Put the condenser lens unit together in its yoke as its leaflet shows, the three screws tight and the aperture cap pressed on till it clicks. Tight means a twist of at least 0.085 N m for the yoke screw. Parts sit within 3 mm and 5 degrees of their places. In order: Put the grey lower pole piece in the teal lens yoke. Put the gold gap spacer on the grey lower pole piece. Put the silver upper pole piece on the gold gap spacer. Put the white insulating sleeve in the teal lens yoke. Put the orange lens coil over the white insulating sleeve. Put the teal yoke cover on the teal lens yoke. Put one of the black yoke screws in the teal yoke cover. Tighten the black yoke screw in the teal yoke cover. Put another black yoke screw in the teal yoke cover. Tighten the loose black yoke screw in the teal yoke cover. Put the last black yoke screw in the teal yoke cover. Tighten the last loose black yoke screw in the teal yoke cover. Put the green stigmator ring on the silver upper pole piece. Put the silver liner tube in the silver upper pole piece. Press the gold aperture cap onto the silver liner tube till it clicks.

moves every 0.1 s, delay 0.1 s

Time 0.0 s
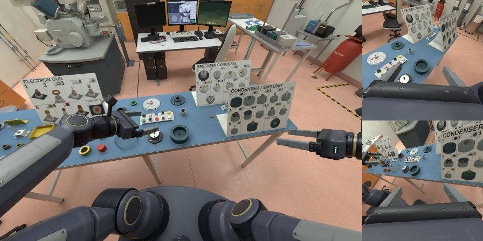C551 R589594308440558555579532552110e566534231 L468601331562552559571496429110e425544223

hold
R500497500 L500497500
R500490500e500491500 L500490500e500491500
R500482500e500482500 L500482500e500482500
R500478499e500478500 L500478499e500478500
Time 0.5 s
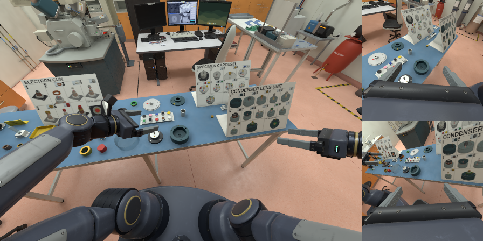C551 R589593308440558555579532552110e566535231 L468600331561552559571496429110e425546223

R499479499e500479500 L500479499e500479500
R499483500e500481500 L499483500e499480501
R500492500e501489501 L499492500e499489502
L500498500
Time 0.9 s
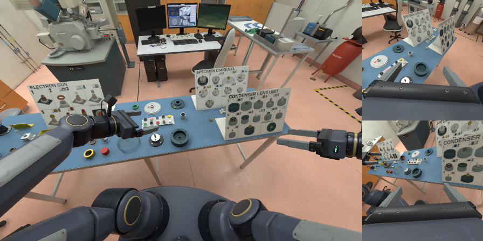C551 R589594308440558555579532552110e566535231 L468601331562552559571496429110e425545223

hold
hold
hold
hold
B501498499
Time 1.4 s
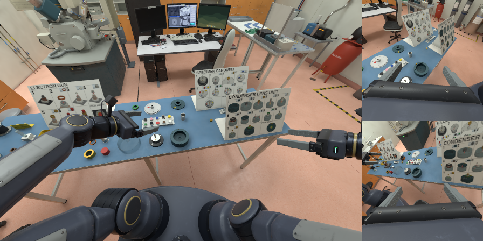C551 R589594308440558555579532552110e566534231 L468601331562552559571496429110e425544223

B504494498
B507488497
B510483496
B514478494
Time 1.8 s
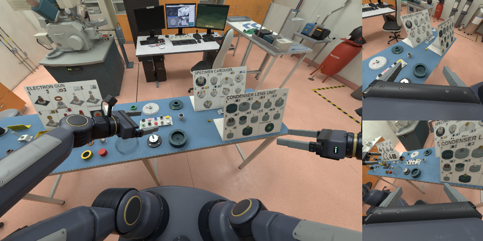C551 R589594308440558555579532552110e566534231 L468601331562552559571496429110e424544223

B517473492
B519468491
B522464490
B524460489
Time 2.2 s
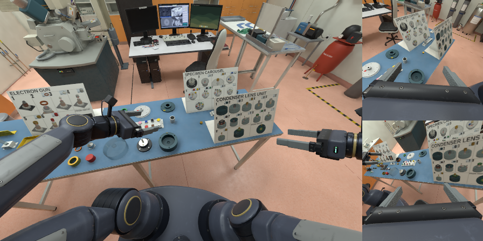C551 R589594308440558555579532552110e564534230 L468601331562552559571496429110e423544222

B527455488
B529452487
B531450486
B533446485
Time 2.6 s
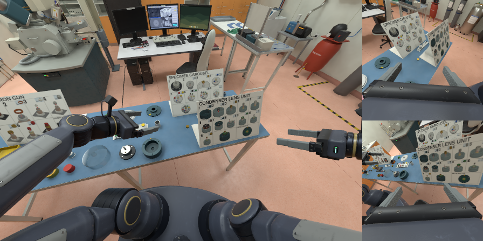C551 R589594308440558555579532552110e563534230 L468601331562552559571496429110e422544221

B534443484
B536440483
B536440483
B537438483
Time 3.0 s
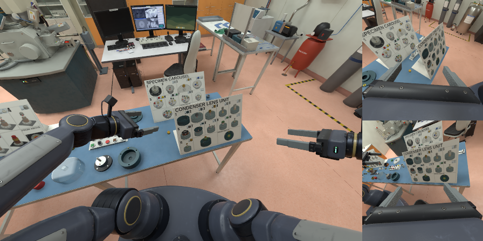C551 R589594308440558555579532552110e563534230 L468601331562552559571496429110e421544221

B538437483
B538437483
B537438483
B538437483
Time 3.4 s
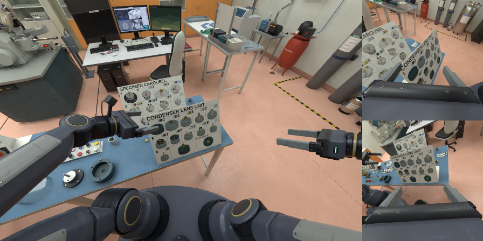C551 R589594308440558555579532552110e562534229 L468601331562552559571496429110e421544220

B536440483
B536440483
B534443484
B532446485
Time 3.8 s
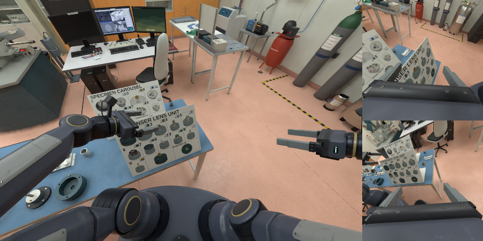C551 R589594308440558555579532552110e563534230 L468601331562552559571496429110e421544221

B531449486
B529452487
B527456488
B525459489
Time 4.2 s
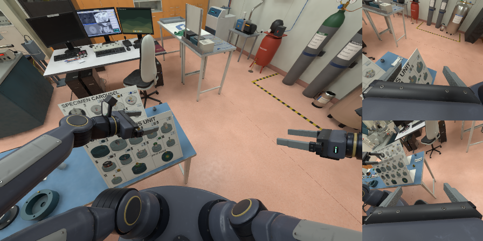C551 R589594308440558555579532552110e563534230 L467601331561553559571496429110e422544221

B523463490
B519468491
B517472492
B514478494
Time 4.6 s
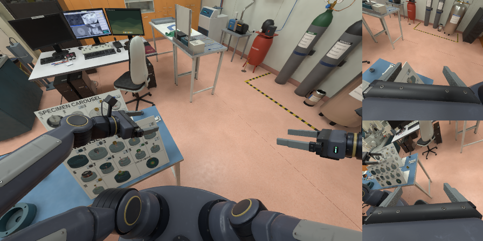C551 R589594308440558555579532552110e564534230 L468601331561552559571496429110e423544222

B511483495
B507488496
B504493498
hold
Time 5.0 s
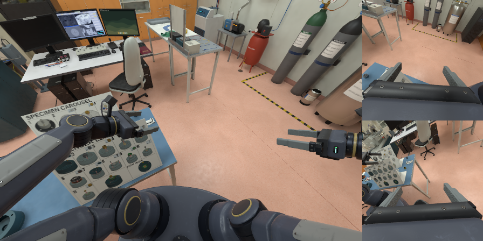C551 R589594308440558555579532552110e565534231 L468601331561553559571496429110e424544222

hold
hold
hold
hold
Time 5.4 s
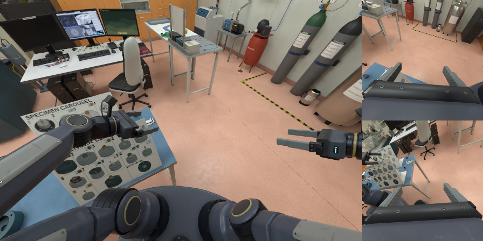C551 R589594308440558555579532552110e566534231 L468601331562552559571496429110e425544223

hold
L499499501501501501500
L498499502502502502500
L497498504503504504500
L496497507505505507500
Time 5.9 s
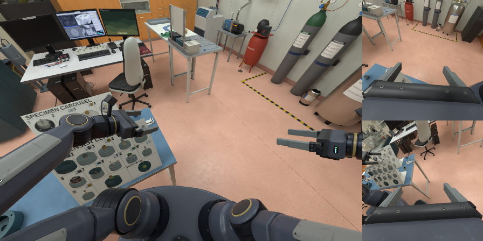C551 R589594308440558555579532552110e566534231 L467601332562552559570498428110e424544224

L495496510506507509500
L494496511508509510500e501494514
L493496514509511512500e501493516
L491496516510512514500e500494518
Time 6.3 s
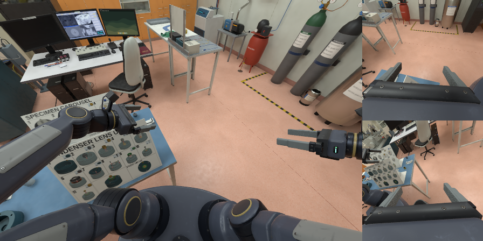C551 R589594308440558555579532552110e566534231 L465599335561555557561513422110e424542228

L490496517511514515500e499494520
L488496519513516517500e499494522
L487497522514518519500e499494525
L486498523514519520500e500494527
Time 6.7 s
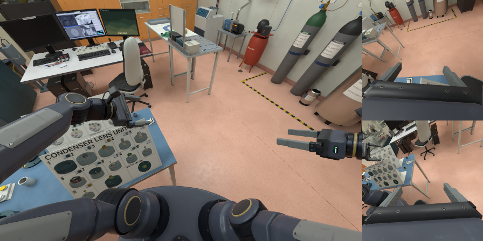C551 R589594308440558555579532552110e566534231 L461598343560559554537539416110e424540237

L484498524514520521500
L483500525514522523500
L483502526514524524500
L481503528515526525500
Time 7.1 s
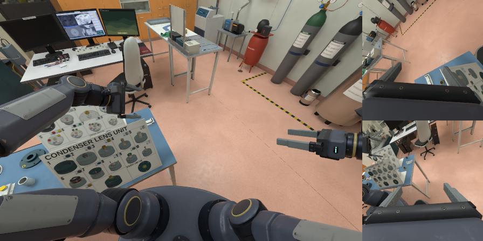C551 R589594308440558555579532552110e566534231 L454597354555567549494562422110e424537249

L480504528514527525500
L479505528513529526500
L479507528512530526500
L478508528512531526500
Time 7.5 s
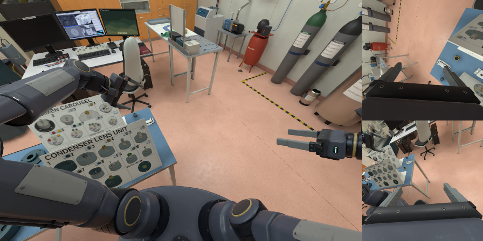C551 R589594308440558555579532552110e566534231 L446599366547577543442563449110e425537265

L478509528511533526500
L478509527509533526500e508507537
L478509526507533526500e510509536
L480509524505534525500e509511535
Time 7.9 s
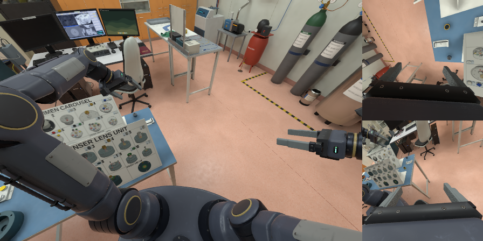C551 R589594308440558555579532552110e566534231 L436603379533587536407537496110e427540281

L479510523504535524500e508512535
L480509522502534523500e509513533
L482509521501534523500e509515532
L484508520499534522500e510516530
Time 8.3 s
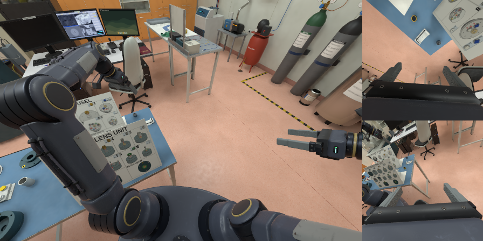C551 R589594308440558555579532552110e566534231 L427608389517595527411502546110e431545296

L485507518498532520500e510516529
L486507517497530518500e510517526
L488507515496529517500e510517524
L490505513495528516500
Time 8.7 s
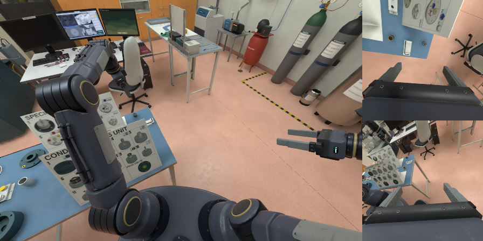C551 R589594308440558555579532552110e566534230 L420611398499598520447482583110e435552309

L491504512494526515500
L492504511493524514500
L494504509494521513500
L495503508494519511500
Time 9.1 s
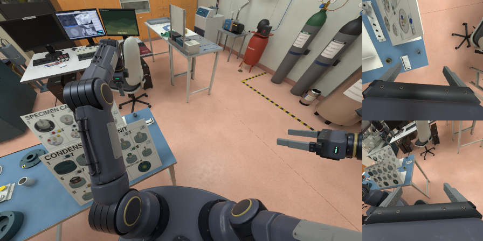C551 R589594308440558555579532552110e566534230 L416614404484598515488483598110e438560318

L496502507494517509500
L497502506494515508500
L498501504495512507500e510510509
L499501503496510506500
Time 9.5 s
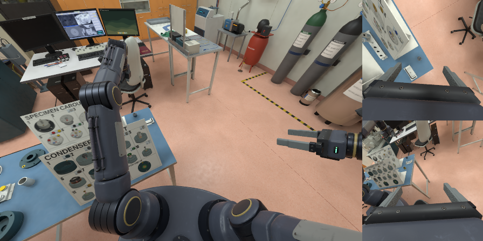C551 R589594308440558555579532552110e566534230 L414615407473596511517493598110e441566323

L500500502497508504500
L499500501498505503500
hold
hold
